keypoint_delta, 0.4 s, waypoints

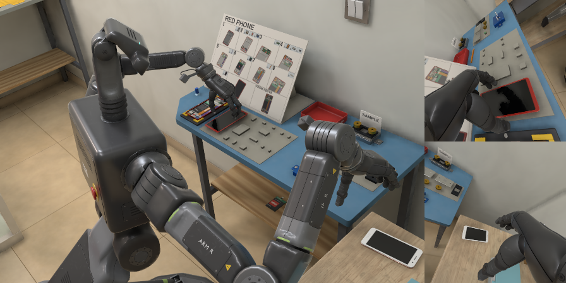R 239 746 756, 0 100 0, 89 0 46, 96, tips 15 -12 123, 21 106 124, 4 106 125, -13 107 122, -28 104 102. L -72 954 1426, 0 100 0, -84 0 54, 80, tips 15 1 124, 23 -94 125, 7 -95 125, -10 -40 66, -21 -39 60. Base. Camera 993, -7 60 79, 99 12 0

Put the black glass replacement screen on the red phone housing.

R500500500500500500500500500 L506504491518500522483500480t500500500m500500500r500500500l500500500 B500500500
